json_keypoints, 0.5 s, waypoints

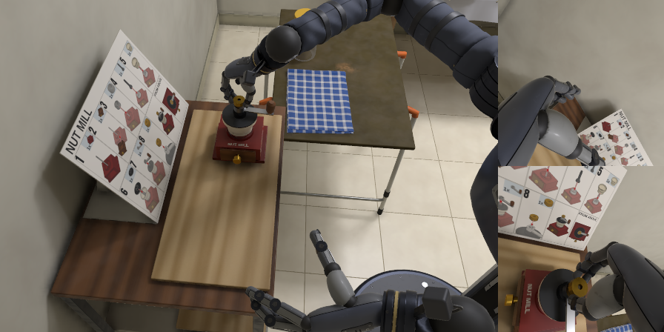R 576 -419 188, 0 1 -100, 80 -60 0, 23, tips 14 27 124, 23 64 125, 6 65 125, -10 42 56, -22 42 51. L 534 100 363, 54 -84 -9, -79 -54 29, 96, tips 15 12 123, 21 -106 124, 4 -106 125, -13 -107 122, -28 -104 102. Base. Camera 598 330 900, -4 -60 -80, -100 7 -1
{"right": {"points": [575.2, -420.3, 307.8, 558.6, -406.8, 187.8, 592.7, -432.2, 187.7], "thumb": [14.3, 27.4, 124.2], "index": [23.4, 64.4, 125.0], "middle": [5.6, 65.5, 125.3], "ring": [-10.0, 41.9, 56.1], "little": [-21.9, 41.9, 50.6]}, "left": {"points": [469.2, 200.1, 373.3, 488.0, 68.3, 379.4, 579.9, 130.9, 346.3], "thumb": [15.0, 12.0, 123.1], "index": [21.1, -105.7, 124.2], "middle": [4.0, -106.2, 125.3], "ring": [-12.6, -106.9, 121.5], "little": [-28.2, -104.4, 102.2]}, "base": [0.0, 0.0, 0.000]}

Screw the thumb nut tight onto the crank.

{"right": {"points": [576.5, -418.8, 308.1, 578.5, -405.4, 188.1, 574.6, -432.8, 188.2], "thumb": [16.1, 39.7, 121.3], "index": [22.7, 59.7, 123.7], "middle": [5.9, 59.4, 122.3], "ring": [-10.4, 41.4, 56.7], "little": [-21.5, 41.9, 50.4]}, "left": {"points": [469.8, 200.9, 372.9, 488.5, 69.1, 379.0, 580.4, 131.7, 345.8]}}
